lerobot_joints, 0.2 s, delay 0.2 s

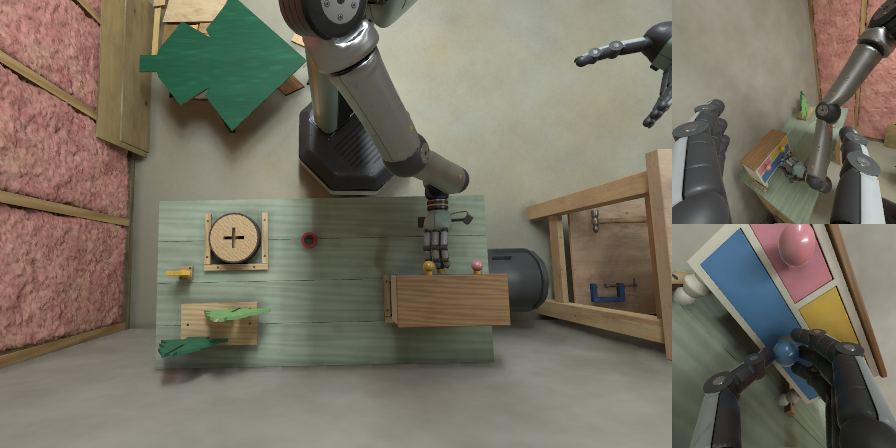R joints 46 4 -118 39 -61 -100 -129, 578 -286 85, 72 -69 1, -33 -34 88, 24, tips 0 -20 144, 23 17 145, 0 22 147, -23 15 146. L joints 44 43 -24 105 -64 39 127, 497 55 558, -13 -99 -7, -94 14 -32, 126, tips 0 76 145, 23 -74 147, 0 -74 147, -23 -74 147. Torso joints 936. Base. Camera 376 -503 1190, -7 8 -99, 70 71 0
{"right_j1.pos": 45.8, "right_j2.pos": 4.1, "right_j3.pos": -117.6, "right_j4.pos": 39.4, "right_j5.pos": -61.3, "right_j6.pos": -99.9, "right_j7.pos": -129.0, "right_grip.pos": 19, "right_thumb_x.pos": 0.0, "right_thumb_y.pos": -19.5, "right_thumb_z.pos": 144.1, "right_index_x.pos": 23.0, "right_index_y.pos": 16.6, "right_index_z.pos": 145.4, "right_middle_x.pos": 0.0, "right_middle_y.pos": 21.8, "right_middle_z.pos": 147.0, "right_ring_x.pos": -23.0, "right_ring_y.pos": 14.7, "right_ring_z.pos": 145.7, "left_j1.pos": 44.5, "left_j2.pos": 42.6, "left_j3.pos": -24.3, "left_j4.pos": 105.2, "left_j5.pos": -64.0, "left_j6.pos": 39.1, "left_j7.pos": 127.1, "left_grip.pos": 100, "left_thumb_x.pos": 0.0, "left_thumb_y.pos": 75.7, "left_thumb_z.pos": 144.9, "left_index_x.pos": 23.0, "left_index_y.pos": -74.1, "left_index_z.pos": 146.5, "left_middle_x.pos": 0.0, "left_middle_y.pos": -74.1, "left_middle_z.pos": 146.5, "left_ring_x.pos": -23.0, "left_ring_y.pos": -74.1, "left_ring_z.pos": 146.5, "t1.pos": 936.3, "forward.pos": 0.0, "left.pos": 0.0, "turn_left.pos": 0.0}

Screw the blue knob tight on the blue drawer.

{"right_j1.pos": 48.1, "right_j2.pos": 10.3, "right_j3.pos": -119.3, "right_j4.pos": 51.1, "right_j5.pos": -39.9, "right_j6.pos": -102.9, "right_j7.pos": -95.1, "right_grip.pos": 7, "right_thumb_x.pos": 0.0, "right_thumb_y.pos": -11.6, "right_thumb_z.pos": 141.5, "right_index_x.pos": 23.0, "right_index_y.pos": 14.8, "right_index_z.pos": 145.1, "right_middle_x.pos": 0.0, "right_middle_y.pos": 12.8, "right_middle_z.pos": 145.0, "right_ring_x.pos": -23.0, "right_ring_y.pos": 13.4, "right_ring_z.pos": 145.2, "left_j1.pos": 44.5, "left_j2.pos": 42.7, "left_j3.pos": -24.3, "left_j4.pos": 105.3, "left_j5.pos": -64.0, "left_j6.pos": 39.1, "left_j7.pos": 127.1, "left_grip.pos": 100, "left_thumb_x.pos": 0.0, "left_thumb_y.pos": 75.8, "left_thumb_z.pos": 144.9, "left_index_x.pos": 23.0, "left_index_y.pos": -74.1, "left_index_z.pos": 146.5, "left_middle_x.pos": 0.0, "left_middle_y.pos": -74.1, "left_middle_z.pos": 146.5, "left_ring_x.pos": -23.0, "left_ring_y.pos": -74.1, "left_ring_z.pos": 146.5, "t1.pos": 936.4, "forward.pos": 0.1, "left.pos": 0.0, "turn_left.pos": 0.0}
